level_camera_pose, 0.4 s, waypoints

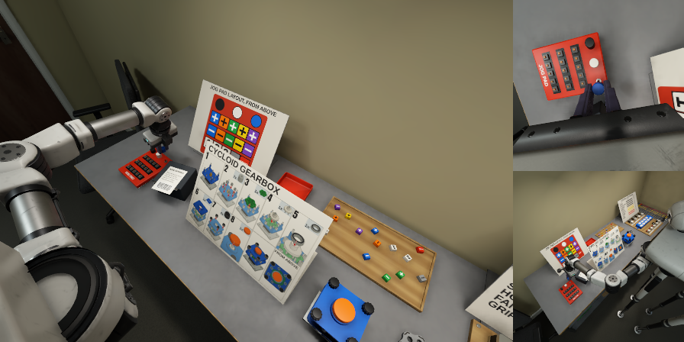R -358 628 683, -25 94 21, 64 0 77, 20. Base. Camera 727, 2 74 67, 100 -2 0
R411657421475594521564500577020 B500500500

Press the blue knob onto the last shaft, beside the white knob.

R409665421475594522564499577012
